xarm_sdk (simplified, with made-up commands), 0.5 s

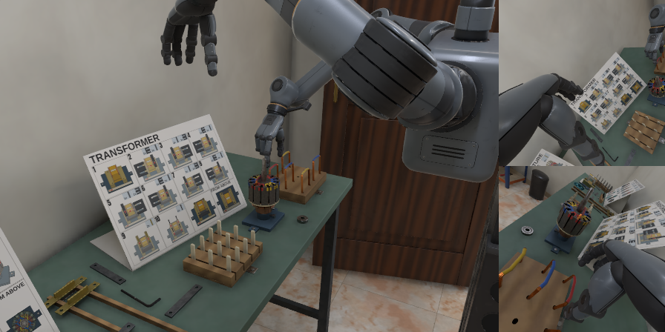R 560 -203 113, -6 0 -100, 15 99 -1, 50, tips 17 1 124, 28 91 125, 6 44 75, -13 40 66. L 499 289 516, 0 0 -100, -87 50 0, 96, tips 17 13 122, 29 -106 123, 6 -107 125, -18 -107 121. Base. Camera 16 1016 704, 41 -81 -42, -89 -46 0
right.set_servo_cartesian([559.6, -203.2, 113.4, -179.4, -3.2, 171.6])
right.set_gripper_position(440)
right.move_thumb(16.9, 1.2, 123.6)
right.move_index(27.6, 91.1, 125.2)
right.move_middle(5.6, 43.7, 75.0)
right.move_ring(-13.1, 40.4, 66.4)
left.set_servo_cartesian([499.4, 288.6, 515.5, 179.9, 0.3, -120.1])
left.set_gripper_position(850)
left.move_thumb(16.9, 12.7, 122.0)
left.move_index(29.1, -106.0, 123.5)
left.move_middle(5.6, -106.9, 124.6)
left.move_ring(-18.0, -107.0, 121.0)
base.move(0.0, 0.0, 0.0)

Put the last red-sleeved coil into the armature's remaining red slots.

right.set_servo_cartesian([559.4, -203.7, 80.6, -179.7, -3.0, 171.4])
right.set_gripper_position(439)
right.move_thumb(17.0, 1.1, 123.6)
right.move_index(27.1, 91.3, 125.1)
right.move_middle(5.6, 43.9, 74.4)
right.move_ring(-13.3, 40.4, 66.1)
left.set_servo_cartesian([499.2, 288.8, 515.5, 179.9, 0.2, -120.1])
